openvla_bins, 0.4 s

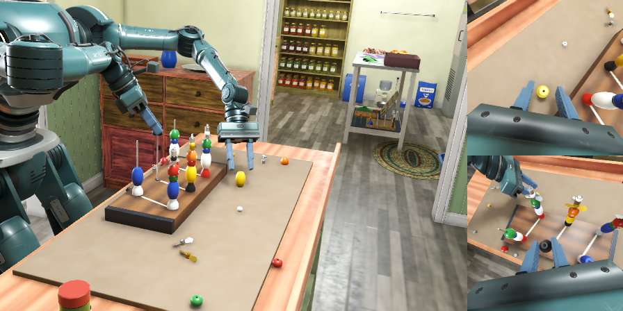R -194 -70 1141, 51 76 41, 23 34 -91, 24. L 20 28 1245, 8 96 -26, -97 2 -24, 43. Base. Camera 508, 6 -94 -33

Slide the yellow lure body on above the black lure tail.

125 167 142 128 128 128 0 127 148 135 128 128 128 100 128 128 128
